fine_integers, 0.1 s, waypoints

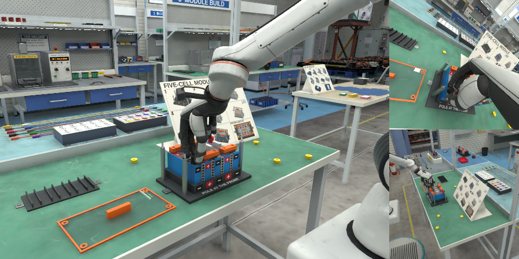R 517 177 124, 1 0 -100, 98 -19 1, 29, tips 22 42 177, 34 91 178, 9 92 177, -14 57 90, -31 56 79. Base. Camera -107 625 438, 78 -56 -30, -58 -81 1
51693,17723,12387,24224,19886,145,2863,2154,4192,17653,3386,9141,17830,891,9228,17681,-1395,5749,9032,-3082,5621,7948,0,0,0

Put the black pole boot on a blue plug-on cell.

51810,17948,13421,24259,19907,129,3139,2150,4051,17653,3389,9232,17827,955,9983,17842,-1405,5746,9221,-3063,5605,8093,-60,-53,-2
